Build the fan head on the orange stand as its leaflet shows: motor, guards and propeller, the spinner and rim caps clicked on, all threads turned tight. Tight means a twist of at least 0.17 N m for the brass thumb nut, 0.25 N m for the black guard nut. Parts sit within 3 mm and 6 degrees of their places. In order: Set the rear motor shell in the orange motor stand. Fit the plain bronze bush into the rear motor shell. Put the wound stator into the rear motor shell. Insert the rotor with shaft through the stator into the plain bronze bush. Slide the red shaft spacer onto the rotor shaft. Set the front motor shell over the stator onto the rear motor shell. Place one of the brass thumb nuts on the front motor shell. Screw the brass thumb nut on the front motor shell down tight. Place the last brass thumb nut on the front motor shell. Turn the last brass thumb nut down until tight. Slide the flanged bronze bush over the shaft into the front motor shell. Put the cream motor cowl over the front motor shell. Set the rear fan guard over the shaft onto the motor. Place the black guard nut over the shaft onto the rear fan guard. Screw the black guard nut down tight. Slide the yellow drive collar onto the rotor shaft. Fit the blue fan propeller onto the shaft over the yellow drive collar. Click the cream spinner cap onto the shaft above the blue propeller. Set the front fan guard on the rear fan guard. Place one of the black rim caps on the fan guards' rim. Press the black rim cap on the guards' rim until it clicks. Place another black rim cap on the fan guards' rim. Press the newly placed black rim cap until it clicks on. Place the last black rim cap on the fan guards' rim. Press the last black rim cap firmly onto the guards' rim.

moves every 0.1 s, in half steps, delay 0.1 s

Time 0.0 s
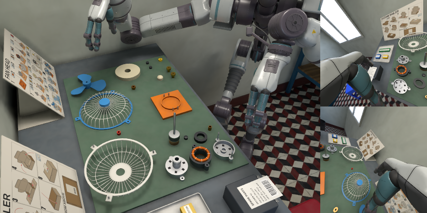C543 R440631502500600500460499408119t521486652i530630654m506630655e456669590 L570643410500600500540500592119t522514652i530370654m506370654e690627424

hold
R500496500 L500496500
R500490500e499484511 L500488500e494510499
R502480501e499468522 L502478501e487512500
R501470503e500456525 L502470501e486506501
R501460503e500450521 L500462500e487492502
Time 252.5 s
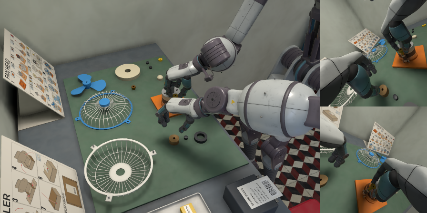C543 R510680471491599507404489526008t517538653i525577655m509554582e579680556 L508682428481598508589521459044t521474653i534410654m509410654e622588347

Rt501499500i500501500
Rt501497500i500504500
hold
Ri499502500m500500501
Rt502499500i499501500m500500505
Rt503499500i498501500m500500507
Rm500500507
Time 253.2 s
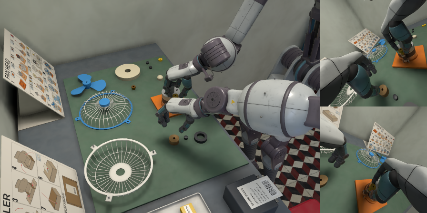C543 R510680471491599507404489526013t518534653i525581655m509554584e579680556 L508683428481598508589521459044t521474653i534410654m509410654e622588347

R501500498501492498500t502499500i499501500m500500505
R501502498503478499500
R500500500505452496500m500500502e475488564
R499502502506420492500
R498500504507398490500e447458626
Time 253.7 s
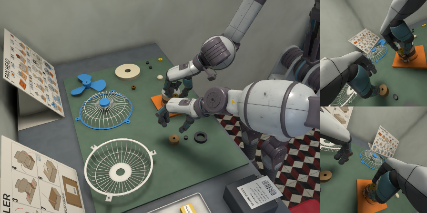C543 R510680470491599508401490510014t521533653i523582655m509554592e577679562 L508683428481598508589521459044t521474653i534410654m509410654e622588347

R499500502507390490500
R499498502506390489500
R500500500504390488500
R500498500501414489500t500503500i500497500
R499496502499452493500t500504500i500496500
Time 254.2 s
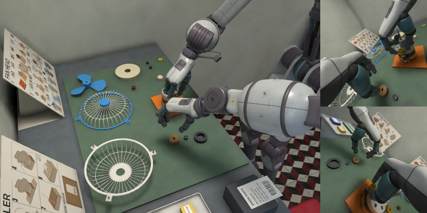C543 R510680471490599509433500426014t521533653i523582655m509554592e560666589 L508683429481598508589521459044t521474653i534410654m509410654e622588347

R500500500497490496500i500496500
R500500500496518500500t500503500i500495500
R501500498495550502500t501500500i500499500
R500500500493582505500t501506498i501494498m500500499
R500500500491604509500t502514496i502486495m500500496e568568407
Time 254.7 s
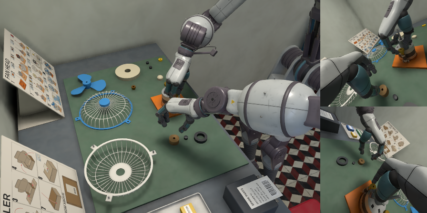C543 R510680471492599507437500422009t521536653i523578655m509554592e559664591 L508683428481598508589521459044t521474653i534410654m509410654e622588347

R502498501492614511500t502522493i503479492
R501498498493616512500m500500496e560554366
R501498498494614511500t503519495i503482494m500500497
R503496499497588510500t502509498i501491498m500500499
R503498499502548505500t501500500i500501500m500500502
